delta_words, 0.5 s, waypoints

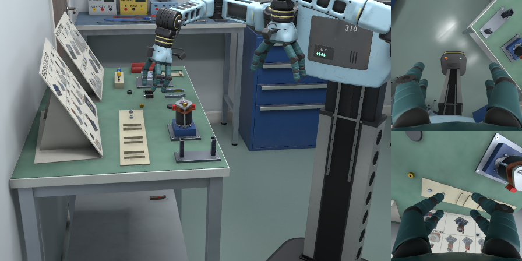R -130 526 1595, -22 97 -13, 49 -1 -87, 49, tips 19 -30 131, 19 34 131, -19 34 131, -19 -34 131. L 229 384 1310, 0 100 0, -80 0 60, 112, tips 19 66 131, 19 -66 131, -19 -66 131, -19 66 131. Base. Camera 657, 1 40 92, 100 -2 0

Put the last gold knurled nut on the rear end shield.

R left 67 down 68 away 114 ccw 2 close 26t500512500i500484499m500484499r500516499 L right 0 B500500500
